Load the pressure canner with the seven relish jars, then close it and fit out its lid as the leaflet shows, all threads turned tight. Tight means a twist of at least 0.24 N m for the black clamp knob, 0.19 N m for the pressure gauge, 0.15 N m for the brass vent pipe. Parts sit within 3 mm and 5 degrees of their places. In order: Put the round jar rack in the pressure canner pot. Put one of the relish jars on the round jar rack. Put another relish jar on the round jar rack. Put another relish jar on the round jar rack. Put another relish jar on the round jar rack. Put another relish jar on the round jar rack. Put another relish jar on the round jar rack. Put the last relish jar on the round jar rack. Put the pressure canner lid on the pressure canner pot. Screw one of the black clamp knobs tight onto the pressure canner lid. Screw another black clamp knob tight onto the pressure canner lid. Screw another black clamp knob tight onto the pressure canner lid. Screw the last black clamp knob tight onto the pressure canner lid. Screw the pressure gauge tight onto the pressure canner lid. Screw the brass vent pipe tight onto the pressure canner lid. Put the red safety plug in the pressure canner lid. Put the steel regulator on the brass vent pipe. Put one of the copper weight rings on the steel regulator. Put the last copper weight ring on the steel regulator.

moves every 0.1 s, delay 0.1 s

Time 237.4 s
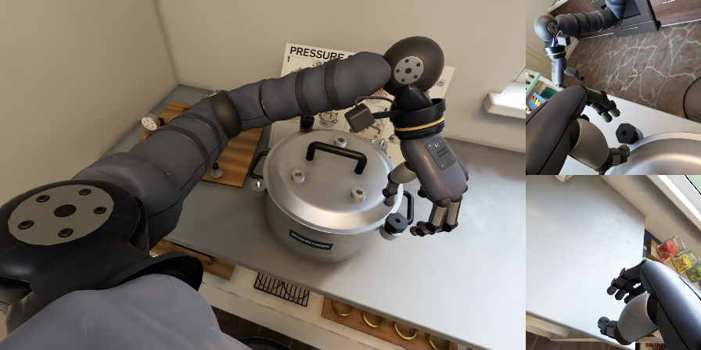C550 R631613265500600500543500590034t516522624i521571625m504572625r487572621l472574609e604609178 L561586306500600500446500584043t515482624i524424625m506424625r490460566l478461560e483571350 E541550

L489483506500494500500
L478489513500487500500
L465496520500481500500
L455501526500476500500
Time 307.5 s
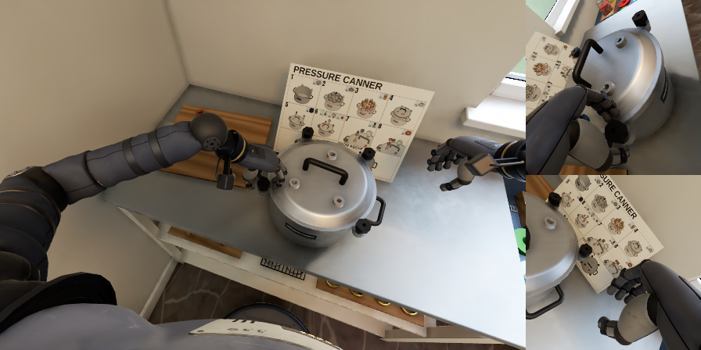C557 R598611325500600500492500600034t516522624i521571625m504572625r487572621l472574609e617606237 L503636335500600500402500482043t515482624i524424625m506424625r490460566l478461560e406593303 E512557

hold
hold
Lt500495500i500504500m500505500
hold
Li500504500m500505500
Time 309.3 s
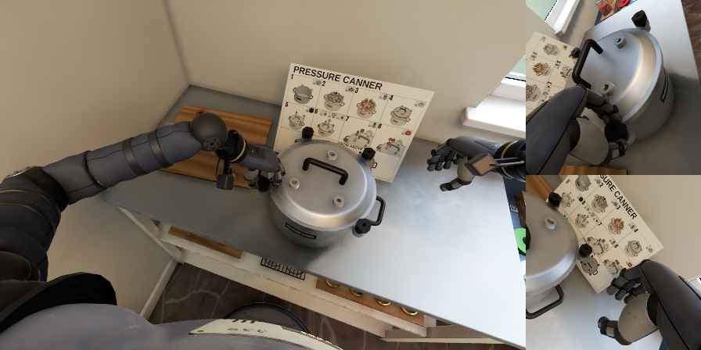C557 R598611325500600500492500600034t516522624i521571625m504572625r487572621l472574609e617606237 L503636335500600500402500482025t515474624i524434625m506432625r490460561l479461555e406593303 E512557

L500500501500510500500t502473490i498513496m500513495l500500498
L500500501500513500500t502472490r500499497l500499498
L500500501500516500500t501469488i498515495m500515494l500499498
L501499501500517500500t500466486i498518494m500516494
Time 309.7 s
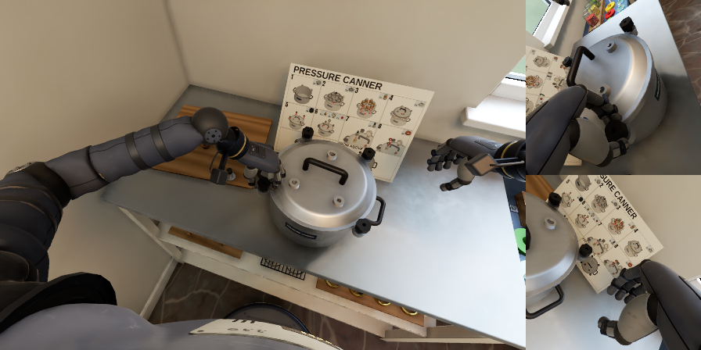C557 R598611325500600500492500600034t516522624i521571625m504572625r487572621l472574609e617606237 L503636335500600500400500501025t519473624i523434625m506433624r490459558l479460552e407592306 E512557

L501500500500517500500r500499499l500499499
L501500500500517499500t497466485l500499499
L500500500500517499500t496465485r499499499
L501500500500517500500
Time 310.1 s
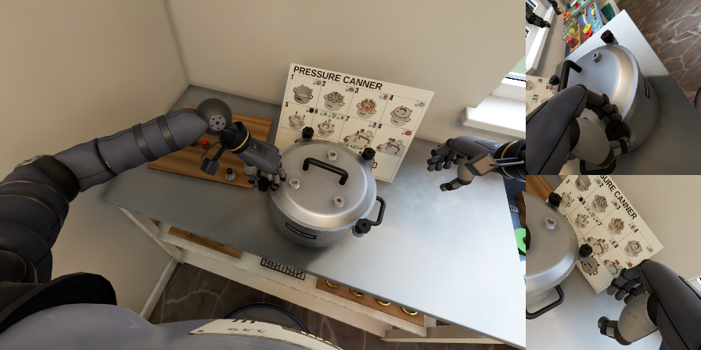C557 R598611325500600500492500600034t516522624i521571625m504572625r487572621l472574609e617606237 L503636335500600500403500525024t520473624i524433625m506434625r490458557l478459551e411591309 E512557

L501500500500516500500
L501500500500515500500t494466485r500499499
L502500501500513500500
L502499501500512500500t492467486
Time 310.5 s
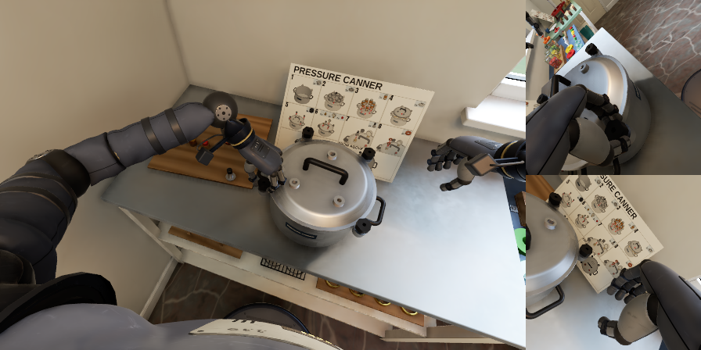C557 R598611325500600500492500600034t516522624i521571625m504572625r487572621l472574609e618606237 L503636335500600500411500545022t522472624i524435625m505434625r490458556l478459551e415591311 E512557

L502499501500510500500
L502500501500508500500t490467486
L502499501501506500500e505496505
L502499501501504500500t489467485i497516494
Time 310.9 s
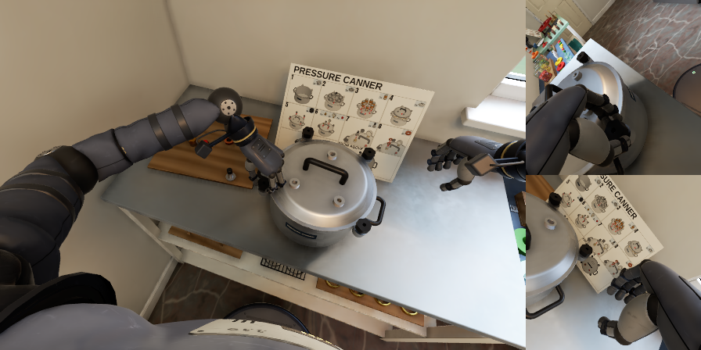C557 R598611325500600500492500600034t516522624i521571625m504572625r487572621l472574609e618606237 L503636335500600500416500555022t522472624i524435625m505434625r490457556l478459551e417590313 E512557

L502500501500503500500
Lt488467485m501515493
hold
Lt487467485
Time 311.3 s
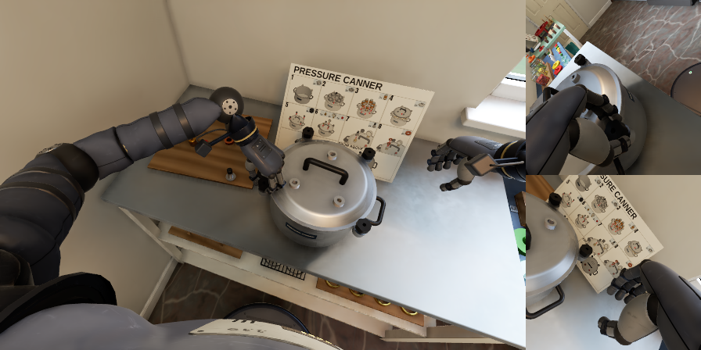C557 R598611325501600500492500600034t516522624i521571625m504572625r487572621l472574609e618606237 L503636335500600500417500556022t522472624i524435625m506434624r490457556l478459551e417590313 E512557

L502499502
L502499502500504500500
L502499501500510500500
L502499501501513500500
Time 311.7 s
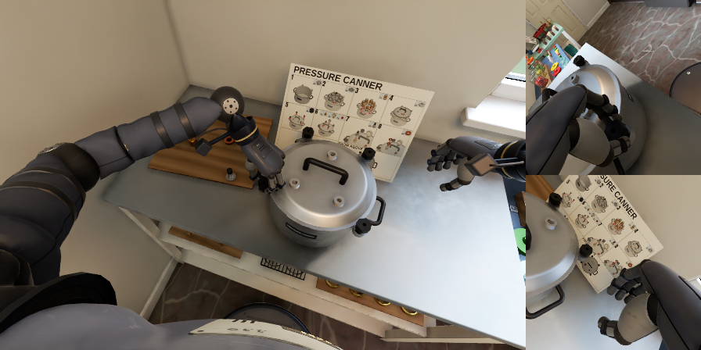C557 R598611325500600500492500600034t516522624i521571625m504572625r487572621l472574609e618606237 L503636335500600500419500559023t521472624i523435625m506433624r490457556l478459551e418590314 E512557

L502499501501512500500
L501499501500509500500
hold
Lt487467485i499515495
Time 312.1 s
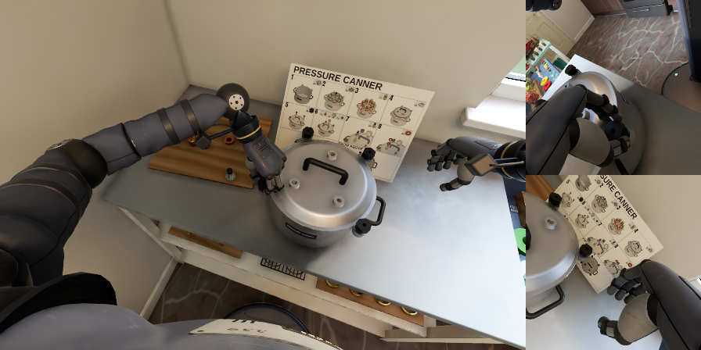C557 R598611325500600500492500600034t516522624i521571625m504572625r487572621l472574609e617606237 L503636335500600500428500570023t521472624i523435625m506433624r490457556l478459551e420589315 E512557

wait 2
Lt494483495i498507498m500508497
Lt500501500i499500500m500501500
Lt500502500i499498500m500499500
Lt499503500i499497500m500497500
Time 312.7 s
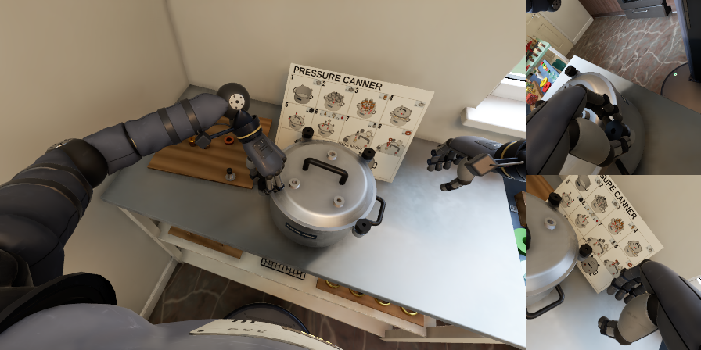C557 R598611325500600500492500600034t516522624i521571625m504572625r487572621l472574609e617606237 L503636335500600500429500570025t523474624i525435625m505433625r490457556l478459551e421589315 E512557

Lt498503500i500496500m500496500
Lt497508500i500492500m500492500r500501502l500501501
Lt494508500i500493500m501494500r500503503l501503503
Lt495505500r500502506l501502505
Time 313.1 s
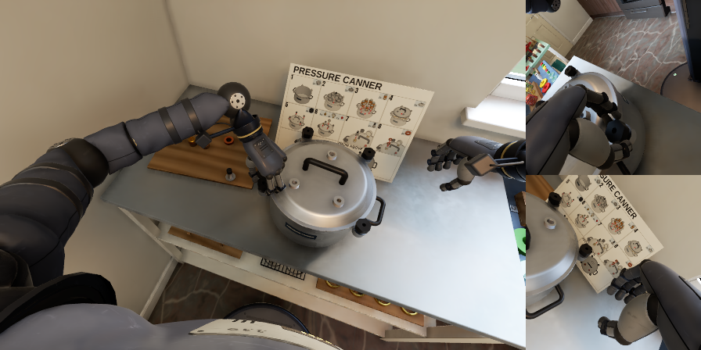C557 R598611325500600500492500600034t516522624i521571625m504572625r487572621l472574609e617606237 L503636335500600500429500570038t521480624i524428625m505426625r490458557l478459552e421589316 E512557

Lt496501500r500501504
Lr500500503l500500502
L500495500r500500502l500500502
L500486500r500500502
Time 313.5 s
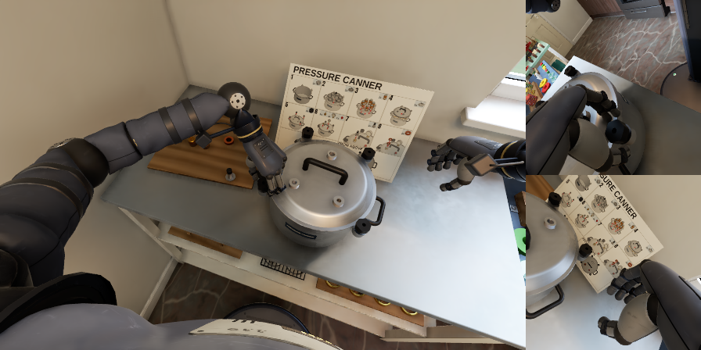C557 R598611325500600500492500600034t516522624i521571625m504572625r487572621l472574609e617606237 L503635335500600500429500571043t516483624i524425625m506424625r490460562l478461556e421589316 E512557

L495479504500496500500r500500502l501500502
L487478511500491500500t499500500r500500502l501500502
L477486519500484500500r500500502
L469499527500478500500r500500502l500500501
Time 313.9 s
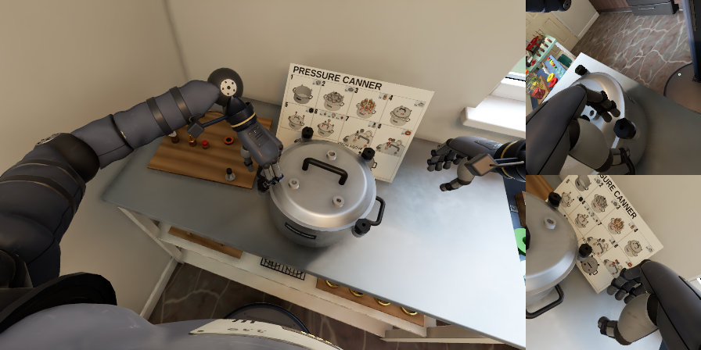C557 R598611325500600500492500600034t516522624i521571625m504572625r487572621l472574609e617606237 L498627339500600500421500561043t515483624i524425625m506424625r490460565l479461559e415585315 E512557

L462508532500473500500
L458511536500469500500e467494482
L457512538500468500500e469492482
L457512539501468500500
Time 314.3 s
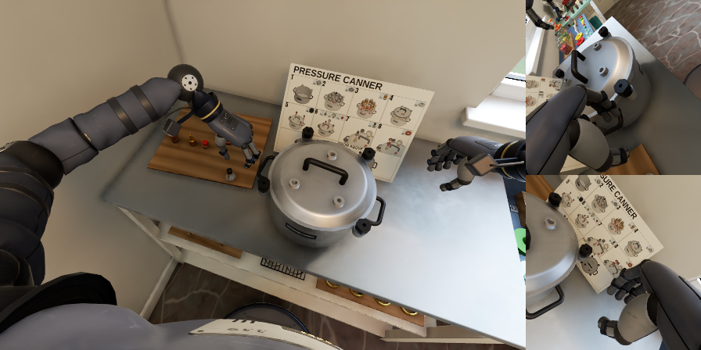C557 R598611325500600500492500600034t516522624i521571625m504572625r487572621l472574609e617606237 L484630352500600500404500527043t515483624i524425625m506424625r490460566l479461559e405584310 E512557

L456512539501467500500
L456512538500467500500
L456512538500468500500
L457511538501468500500
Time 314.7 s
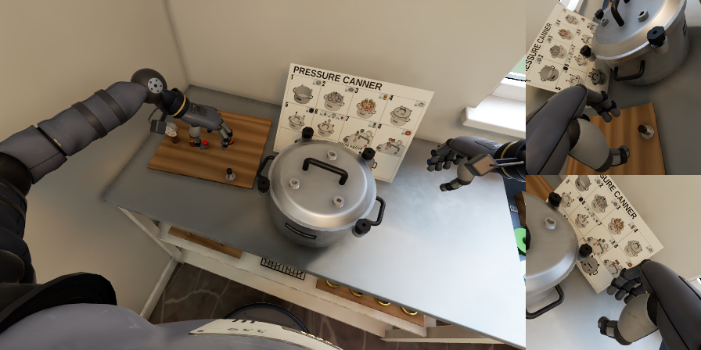C557 R598611325500600500492500600034t516522624i521571625m504572625r487572621l472574609e617606237 L463636370500600500403500474043t515483624i524425625m506424625r490460566l479461559e395582302 E512557

L457512538501468501500
L456511539500467501500
L457511538500467500500
L457512538501468500500
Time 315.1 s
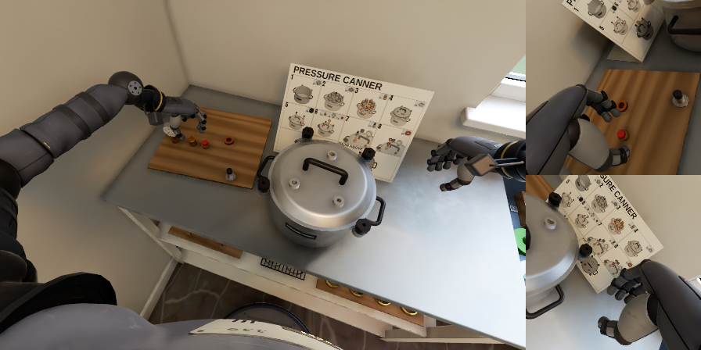C557 R598611325500600500492500600034t516522624i521571625m504572625r487572621l472574609e617606237 L446640385500600499423500437043t515483624i524425625m506424625r490460566l479461559e393582300 E512557

L459512537501469501500e506499507
L462510535501471501500
L468508530500475500500
L474508524500480500500
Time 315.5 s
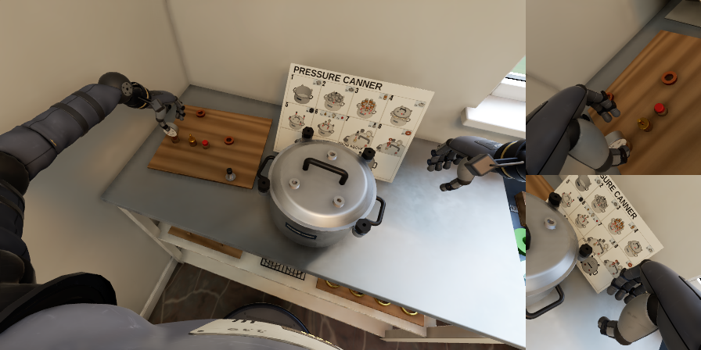C557 R598611325500600500492500600034t516522624i521571625m504572625r487572621l472574609e617606237 L427645401501600500461500408043t515483624i524425625m506424625r490460566l479461559e397582304 E512557

L481506518501485501500
L489506512501490501500
L494505506500495501500
hold
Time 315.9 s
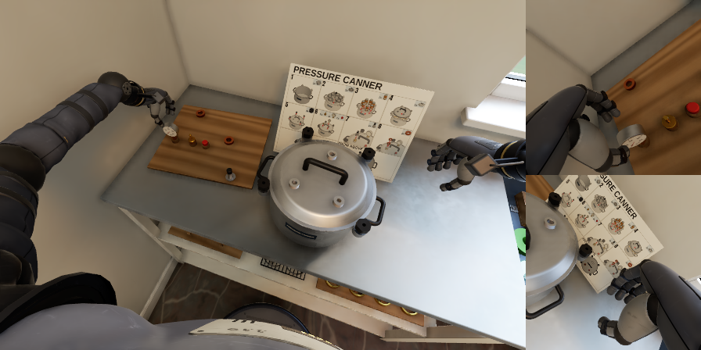C557 R598611325500600500492500600034t516522624i521571625m504572625r487572621l472574609e617606237 L421648406500600500476500403043t515483624i524425625m506424625r490460566l479461559e400583306 E512557

hold
hold
hold
L500507501500499500500t500496500i500503500m500503500
L500515502t500495500i500504500m500504500
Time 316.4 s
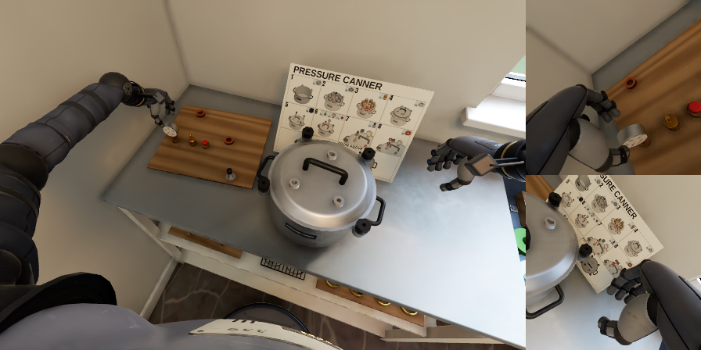C557 R598611325500600500492500600034t516522624i521571625m504572625r487572621l472574609e617606237 L421649407500600500477500403042t515482624i524425625m506425625r490460566l479461559e401583307 E512557

L501521502500499500500t500499500i499500500m500500501
L501522501t501490499i499504500m500504500r500500499l500500499
L500520500t500499500i500501500m500502500r500499500l500500501
L500516500t501489498i500506499m500506498r500500499l500500499
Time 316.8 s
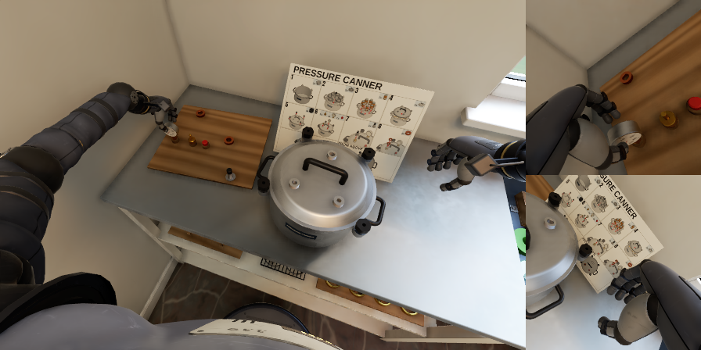C557 R598611325500600500492500600034t516522624i521571625m504572625r487572621l472574609e617606237 L421657407500600500478500403032t515475624i523429625m506428625r490460566l478461559e405586308 E512557

L500509500t500503500i500499500m500499500r500500501l500500501
Lt500504501m500499501
Lm500498501
hold
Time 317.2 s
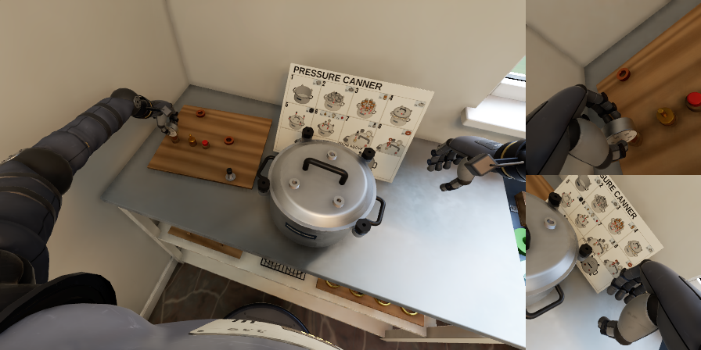C557 R598611325500600500492500600034t516522624i521571625m504572625r487572621l472574609e617606237 L421660407500600500478500403032t515477624i523429625m506429625r490460566l478461560e407588309 E512557

Lt500496500i500503500m500504500l501500500
Lt500494500i500504500m500505500
Lm500505500
Lt500495500i500504500m500505500
Lt500496500i500504500m500505500
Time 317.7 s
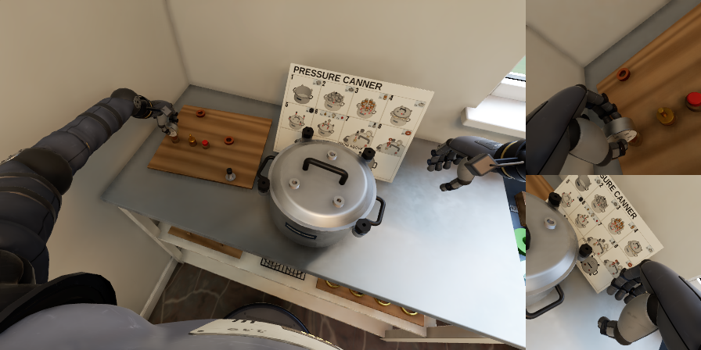C557 R598611325500600500492500600034t516522624i521571625m504572625r487572621l472574609e617606237 L421660407500600500478500403024t515472624i523432625m506434625r490460567l479461560e407588309 E512557

Lt500496500i500504500m500505500
Lt499498500i500504500m500505500
Lt499501500i500504501m500500499
Li500504500m500499499
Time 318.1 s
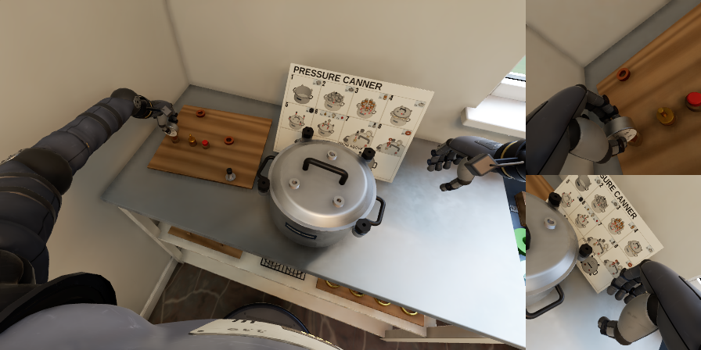C557 R598611325500600500492500600034t516522624i521571625m504572625r487572621l472574609e617606237 L421660407500600500478500403018t515471625i523437625m506438626r490460567l479461560e407588309 E512557

Lt500498500i500501500m500501500
Lt501490498i500502499m500505499r500500499l500500499
Lt502483495i499505498m500508497r500500497l500500497
L500498500t502480493i499508497m499509496l501500497
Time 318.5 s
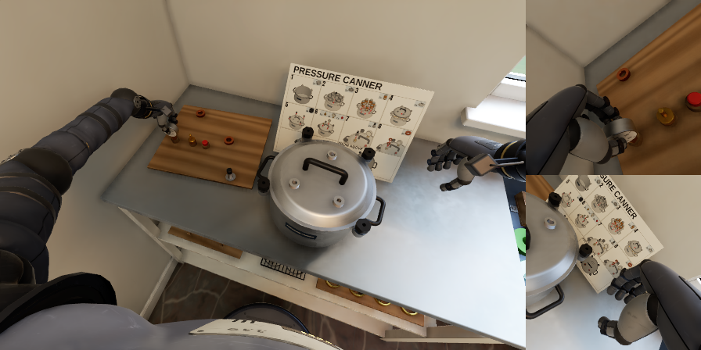C557 R598611325500600500492500600034t516522624i521571625m504572625r487572621l472574609e617606237 L421660407500600500478500403016t515470625i524438626m507439625r490460566l479461559e407588309 E512557

L500490500t502482494m499509496r500500497
L502480498i499509497m499510496r500500497l501499497
L512469493r500500497
L524462487500501500500r500500497l500500498
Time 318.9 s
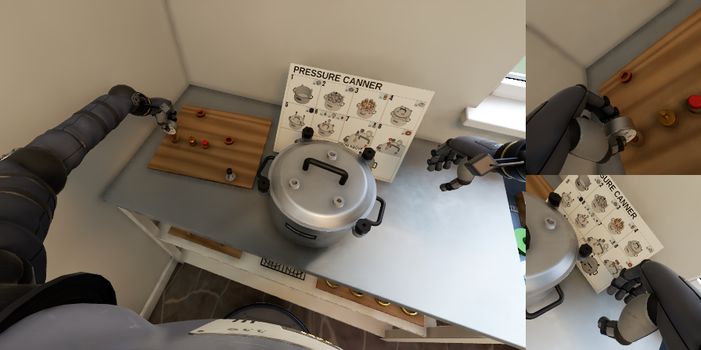C557 R598611325500600500492500600034t516522624i521571625m504572625r487572621l472574609e617606236 L422655407500600500478500403015t516469624i524438625m506439625r490460562l479461556e403585307 E512557

L538465480500502500500r500500497l500500498e479486489
L548472474500503500500
L553477471500503499500r500499497l500499498
L554478471499503499500
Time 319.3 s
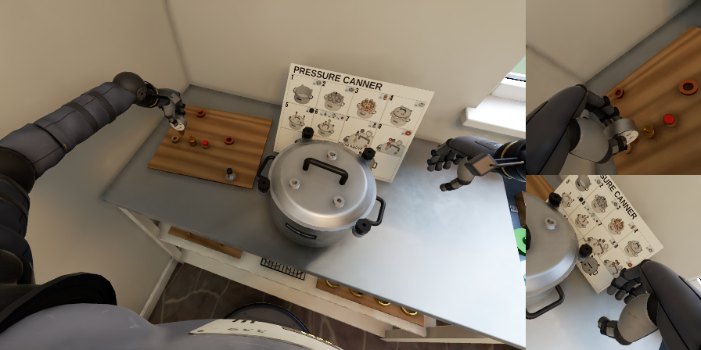C557 R598611325500600500492500600034t516522624i521571625m504572625r487572621l472574609e617606237 L439641398499600501475501403015t516469624i524439625m506439625r490460559l479460553e396581303 E512557

L554478471499503500500
L554477472500503500500r499499499l500499499
L554477472500503500500
L554478472499503500500
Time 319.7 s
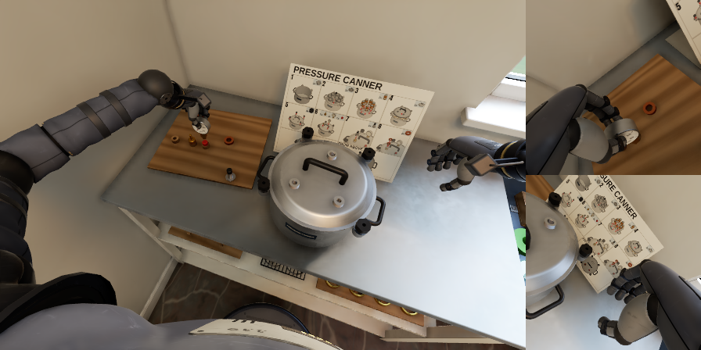C557 R598611325500600500492500600034t516522624i521571625m504572625r487572621l472574609e617606237 L461632386499600501471501404015t516469624i524439625m506439625r490459557l479459552e398583305 E512557

L554479473499503500500r500498499e518502514
L554479474500503500500
L556480475500503499500
L558482477499503499500
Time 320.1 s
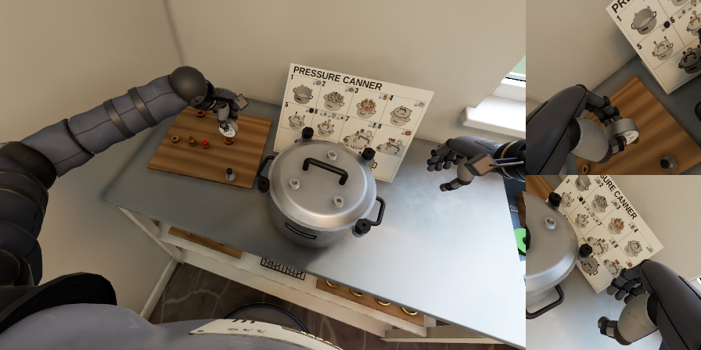C557 R598611325500600500492500600034t516522624i521571625m504572625r487572621l472574609e617606237 L484623375500600501467501406015t516469624i524439625m506439625r490457556l478459551e408585311 E512557

L559484479499503500500
L560486481500503500500e546501520
L560488483500503500500
L561488485500503500500
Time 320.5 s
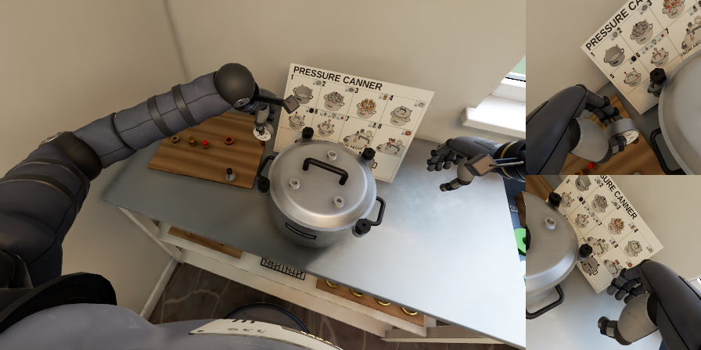C557 R598611325500600500492500600034t516522624i521571625m504572625r487572621l472574609e617606236 L509617366500600500463500407015t516469624i524439625m506439625r490457556l478459551e427586320 E512557

L561490487500503500500
L561491488500503500500
L558491488500503500500e552492506
L552492489500503500500e546490504
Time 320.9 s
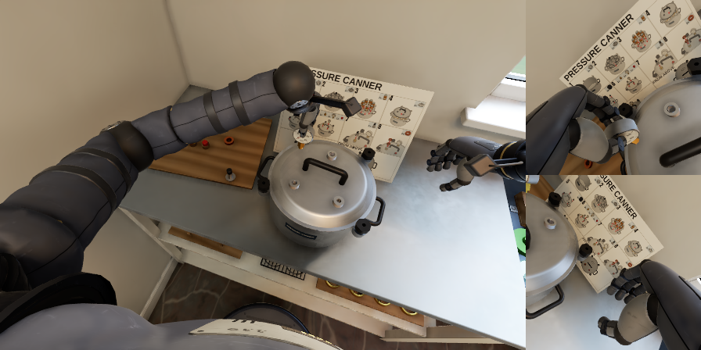C557 R598611325500600500492500600034t516522624i521571625m504572625r487572621l472574609e617606236 L535613361500600500459500409015t516469624i524439625m506439625r490457556l478459551e451584324 E512557

L537496492
L522500495
L509501498501501499500
L502500500t500483495
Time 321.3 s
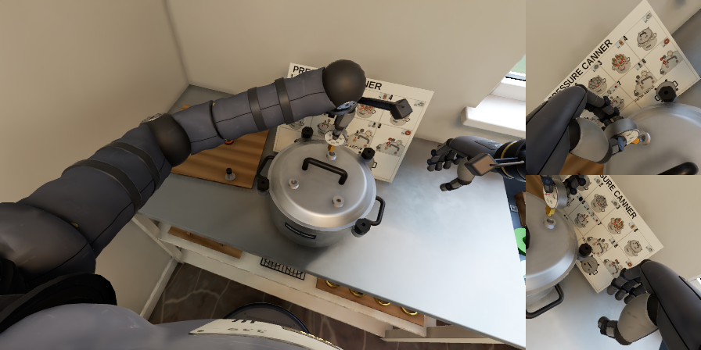C557 R598611325500600500492500600034t516522624i521571625m504572625r487572621l472574609e617606237 L549611358499600500457500410015t516469624i524439625m506439625r490457556l478459551e461582324 E512557

hold
hold
hold
hold
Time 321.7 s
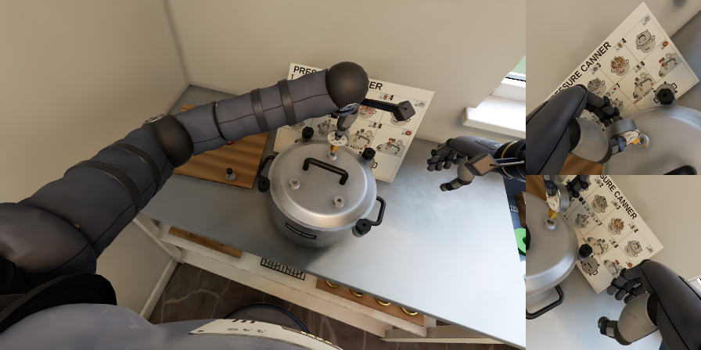C557 R598611325500600500492500600034t516522624i521571625m504572625r487572621l472574609e617606237 L550611358500600501456501410015t515469625i524439625m506439625r490457556l478459551e461583324 E512557

L500505500
L500510501500501501500
L500513501
L500512500500501500500
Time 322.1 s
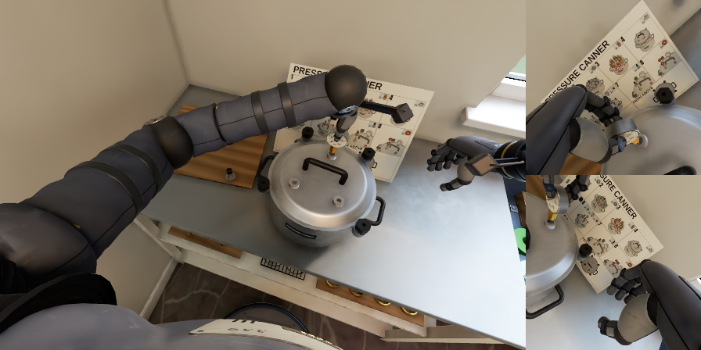C557 R598611325500600500492500600034t516522624i521571625m504572625r487572621l472574609e617606237 L550614358499600500456500410015t515469625i524439625m506439625r490457556l478459551e461584323 E512557

L500510500
L499512500499501501500
L499512501499503501500
L498511502499506501500
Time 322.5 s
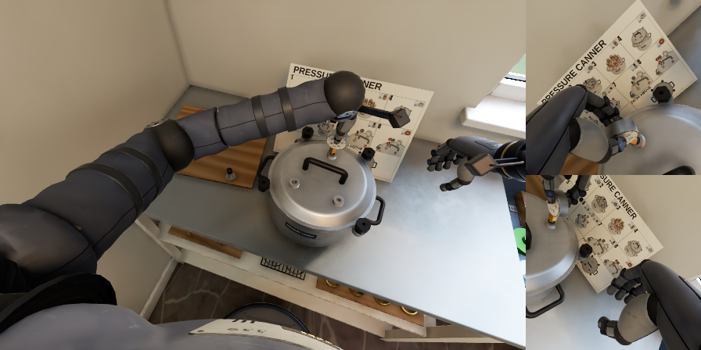C557 R598611325500600501492499600034t516522624i521571625m504572625r487572621l472574609e617606238 L551616358500600501454500411014t515469625i524439625m506440625r490457556l478459551e461585324 E512557

L498509503499513501500
L498509502499521501500
L497509502500531501500
L497508502500537500500
